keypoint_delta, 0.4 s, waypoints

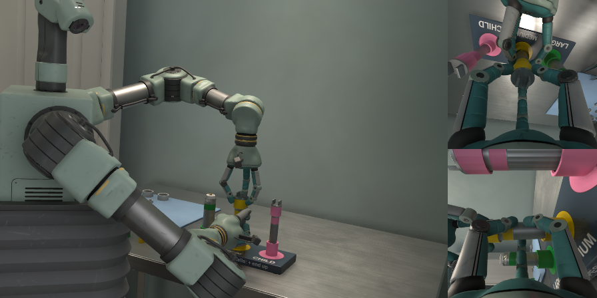R 87 421 1394, 46 0 89, -45 86 23, 26, tips 0 -17 143, 12 3 142, -29 15 147. L 77 355 1402, 1 100 0, -96 1 -27, 36, tips 0 27 147, 22 -12 146, -22 -12 146. Base. Camera 520, 1 16 99, 100 -8 0

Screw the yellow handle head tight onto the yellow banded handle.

R499500500494513504507487497t498509496i488513497m536476475 L500498500490501509510501490t500505499i504498499m495498500 B500500500
